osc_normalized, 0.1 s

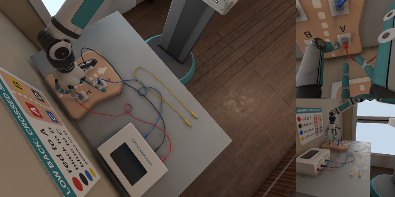R 809 -64 146, 16 6 -98, 94 30 17, 52, tips 0 -34 147, 111 -36 131, 20 28 147, -20 28 146, -113 -37 129. Base. Camera 835 265 804, -29 -10 -95, -64 76 11

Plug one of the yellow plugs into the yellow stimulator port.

[-0.015, -0.008, 0.051, 0.000, 0.000, 0.000, 0.33, 0.000, 0.000, 0.000, 0.000, 0.000, 0.000, 0.000, 0.000, 0.000, 0.000, 0.000, 0.000, 0.000, 0.000, 0.000, 0.000, 0.000, 0.000]
